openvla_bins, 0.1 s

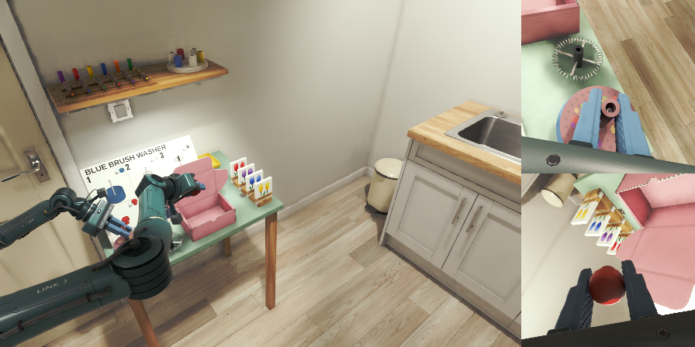R -199 51 1002, 37 6 93, -81 50 30, 28. L -439 190 1051, 74 54 41, 3 57 -82, 15. Base. Camera 900, -1 -81 -58

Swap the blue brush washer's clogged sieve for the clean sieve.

128 128 128 128 128 128 43 128 116 120 128 128 128 15 128 128 128
